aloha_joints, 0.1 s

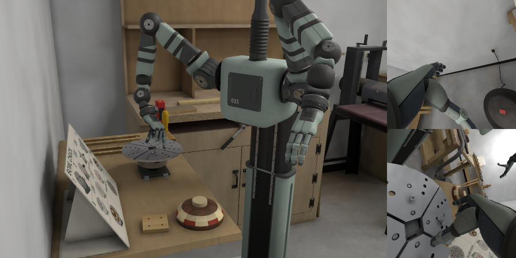R joints 150 35 -44 134 -32 -25 -141, 284 -307 145, 21 1 -98, -1 100 0, 61, tips 12 -11 103, 13 89 104, 5 36 62, -8 34 55. L joints 159 -13 -51 131 -41 -3 -12, 415 350 319, -1 1 -100, -98 -18 0, 81, tips 13 31 88, 18 -110 90, 4 -111 90, -11 -111 88. Torso joints 819. Base. Camera 1191 690 654, -71 -63 -32, -66 75 1
[2.767, -0.228, -0.885, 2.292, -0.719, -0.059, -0.204, 1.00, 0.013, 0.031, 0.088, 0.018, -0.110, 0.090, 0.004, -0.111, 0.090, -0.011, -0.111, 0.088, 2.616, 0.603, -0.767, 2.332, -0.561, -0.432, -2.456, 0.76, 0.012, -0.011, 0.103, 0.013, 0.089, 0.104, 0.005, 0.036, 0.062, -0.008, 0.034, 0.055, 0.819, 0.000, 0.000, 0.000]

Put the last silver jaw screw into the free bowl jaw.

[2.765, -0.228, -0.884, 2.290, -0.718, -0.059, -0.202, 1.00, 0.013, 0.031, 0.088, 0.018, -0.111, 0.090, 0.004, -0.110, 0.091, -0.011, -0.111, 0.088, 2.554, 0.551, -0.654, 2.222, -0.510, -0.575, -2.267, 0.65, 0.012, -0.004, 0.104, 0.013, 0.083, 0.105, 0.005, 0.037, 0.062, -0.008, 0.034, 0.055, 0.819, 0.000, 0.000, 0.000]
